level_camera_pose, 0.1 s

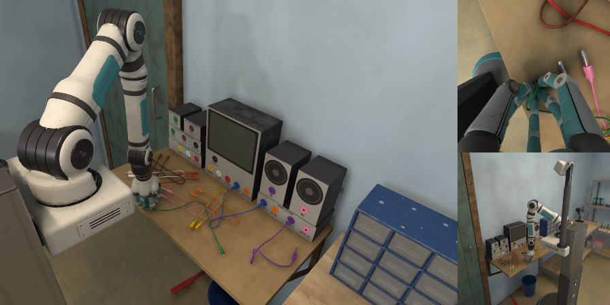R -263 835 878, 1 99 14, 92 4 -38, 13, tips 0 -13 147, 25 -8 147, 8 11 148, -9 15 147, -15 -6 147. Base. Camera 853, 4 55 83, 100 -7 0
R434709469501599514592504462013t500500500i500500500m500500500r500500500l500500500 B500500500

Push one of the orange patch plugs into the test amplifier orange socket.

R434710470501599514592504462001t500520487i471509483m483477480r516475481l527510481
